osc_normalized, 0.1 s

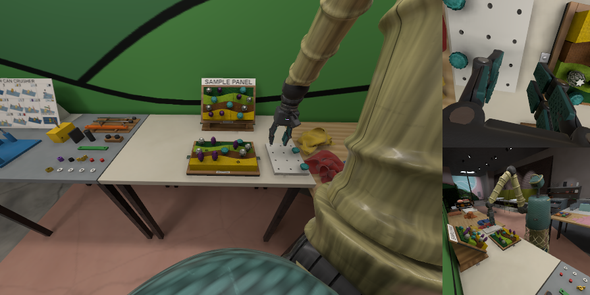R 472 -516 126, 0 1 -100, 59 81 1, 47. Base. Head -28 41. Camera 125 -40 535, 67 -35 -66, -47 -88 0

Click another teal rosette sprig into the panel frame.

[-0.048, -0.160, -0.038, 0.001, 0.001, -0.035, 0.16, 0.000, 0.000, 0.000, 0.000, 0.000]
